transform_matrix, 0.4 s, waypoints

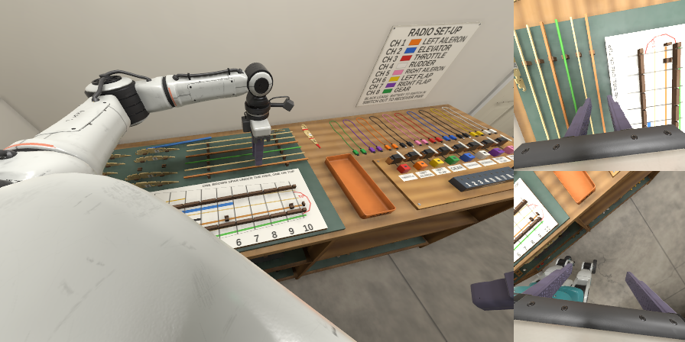R 297 -225 269, 0 0 -100, 0 -100 0, 128. L 497 289 80, 0 1 -100, -70 -72 0, 38. Base. Head 34 49. Camera 135 44 504, 55 37 -75, 56 -83 0
right matrix: 1.000 0.000 -0.001 0.297 0.000 -1.000 0.001 -0.225 -0.001 -0.001 -1.000 0.269; gripper: 0.128
left matrix: 0.716 -0.698 -0.001 0.497 -0.698 -0.716 0.005 0.289 -0.004 -0.003 -1.000 0.080; gripper: 0.038
base: 0.000 0.000 0.000
head: 0.598 0.849

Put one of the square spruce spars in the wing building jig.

left matrix: 0.716 -0.698 0.006 0.496 -0.698 -0.717 -0.001 0.289 0.005 -0.004 -1.000 0.071; gripper: 0.026
